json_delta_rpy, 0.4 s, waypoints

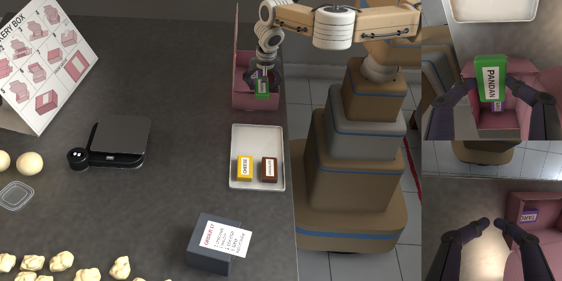R 392 -103 111, 7 24 -97, -1 97 24, 5, tips 0 -11 146, 0 11 146. L 426 205 106, -1 -19 -98, 100 0 -1, 41, tips 0 29 146, 0 -29 146. Base. Camera 538 1418 1114, 3 -69 -72, -100 -5 2

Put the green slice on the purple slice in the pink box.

{"right": {"position": {"x": 0.1, "y": -0.5, "z": 0.1}, "rotation": {"roll": 0.1, "pitch": 0.0, "yaw": 0.0}, "thumb": {"thumb_x": 0.0, "thumb_y": 0.0, "thumb_z": -0.1}, "index": {"index_x": 0.0, "index_y": -0.2, "index_z": 0.2}}, "left": {"position": {"x": 5.9, "y": -135.7, "z": -12.7}, "rotation": {"roll": 0.1, "pitch": -0.3, "yaw": -0.1}, "grip": 0.21, "thumb": {"thumb_x": 0.0, "thumb_y": -5.6, "thumb_z": -1.1}, "index": {"index_x": 0.0, "index_y": 7.9, "index_z": -1.7}}, "base": {"forward": 0.0, "left": 0.1, "turn_left": 0.0}}
